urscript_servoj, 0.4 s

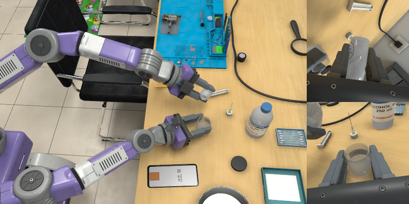R joints -15 98 58 25 46 -15 57, 759 228 33, 84 47 -28, 49 -87 0, 43. L joints 26 55 35 57 -66 25 -43, 766 310 89, 80 0 -60, 53 46 71, 32. Torso joints 24. Camera 687 -242 866, -10 55 -83, 99 9 -6
servoj([-0.2610, 1.7158, 1.0146, 0.4411, 0.7980, -0.2609, 0.9936]) # right
rq_move(137) # right
servoj([0.4595, 0.9645, 0.6089, 1.0003, -1.1466, 0.4325, -0.7519]) # left
rq_move(167) # left
set_torso([0.024])

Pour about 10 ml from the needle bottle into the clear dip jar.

servoj([-0.2603, 1.7155, 1.0148, 0.4425, 0.7964, -0.2612, 0.9951]) # right
rq_move(147) # right
servoj([0.4259, 1.0771, 0.6981, 0.8368, -1.1469, 0.5218, -1.1606]) # left
rq_move(181) # left
